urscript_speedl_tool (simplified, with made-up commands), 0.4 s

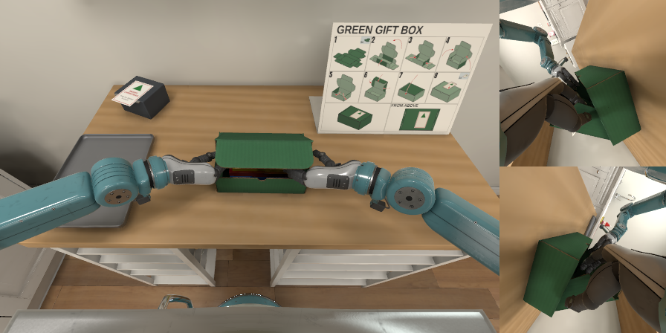R 128 417 323, -29 36 89, -95 1 -31, 62, tips 15 8 124, 21 85 125, 4 85 125. L -77 413 328, 35 35 87, -93 1 37, 0, tips 16 -42 122, 21 -53 125, 4 -54 123. Base. Head 0 54. Camera 511, 0 81 58, 100 0 0

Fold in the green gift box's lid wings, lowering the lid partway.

right: speedl(in_tool([0.003, 0.002, -0.009, 0.00, 0.00, 0.00]), a=5)
right: rq_move(89)
right: set_thumb([0.000, 0.000, 0.000])
right: set_index([0.000, 0.000, 0.000])
right: set_middle([0.000, 0.000, 0.000])
left: speedl(in_tool([0.000, 0.000, 0.000, 0.00, 0.00, 0.00]), a=5)
left: rq_move(255)
left: set_thumb([0.000, 0.000, 0.000])
left: set_index([0.000, 0.000, 0.000])
left: set_middle([0.000, 0.000, 0.000])
set_base([0.000, 0.000, 0.000])
set_head([0.00, 0.00])
